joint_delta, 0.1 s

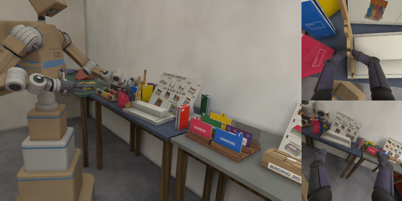R joints -37 20 50 139 -58 10 116, 305 -308 262, 81 55 -19, 58 -74 35, 126, tips 0 -74 146, 0 74 147. L joints 43 1 -61 63 29 -86 150, 545 184 77, 48 40 -78, 60 -80 -3, 0, tips 0 5 144, 0 -10 146. Torso joints 561. Base. Camera 458 -1351 506, 14 95 -28, 99 -13 5

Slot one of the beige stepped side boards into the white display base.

R501501500502500499502500 L494499506490496507499500t500474483i500538473
